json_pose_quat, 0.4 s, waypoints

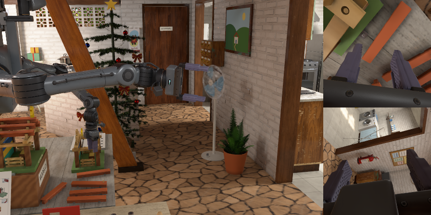R 754 -559 1499, 87 -49 -10, 3 -14 99, 94. L 419 350 964, -1 0 -100, 43 -90 0, 49. Base. Camera 347 -1550 1692, 25 94 -25, 97 -26 -1
{"right": {"position": [0.754, -0.559, 1.499], "rotation": [0.562, 0.658, 0.338, 0.369], "gripper": 0.094}, "left": {"position": [0.419, 0.350, 0.964], "rotation": [0.001, -0.976, -0.219, 0.003], "gripper": 0.049}, "base": [0.000, 0.000, 0.000]}

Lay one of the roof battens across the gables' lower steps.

{"left": {"position": [0.413, 0.325, 0.855], "rotation": [0.001, -1.000, -0.025, 0.001]}}
